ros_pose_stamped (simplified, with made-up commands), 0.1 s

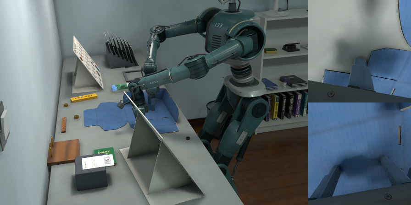R 451 -34 15, 0 0 -100, 0 -100 0, 80. L 555 204 15, -1 0 -100, -1 -100 0, 0. Base. Camera 750 1673 786, -17 -90 -40, -98 20 -4
right_pose: {position: {x: 0.4515, y: -0.0341, z: 0.0148}, orientation: {x: -1.000, y: 0.001, z: -0.002, w: 0.001}}
right_gripper: {position: 0.0800}
left_pose: {position: {x: 0.5549, y: 0.2037, z: 0.0153}, orientation: {x: 1.000, y: -0.003, z: -0.006, w: 0.000}}
left_gripper: {position: 0.0000}
base: {forward: 0.0000, left: 0.0000, turn_left: 0.000}

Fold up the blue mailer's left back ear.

right_pose: {position: {x: 0.4514, y: -0.0343, z: 0.0034}, orientation: {x: -1.000, y: 0.000, z: -0.001, w: 0.009}}
right_gripper: {position: 0.0796}
left_pose: {position: {x: 0.5557, y: 0.1987, z: 0.0112}, orientation: {x: 1.000, y: -0.003, z: -0.006, w: 0.000}}
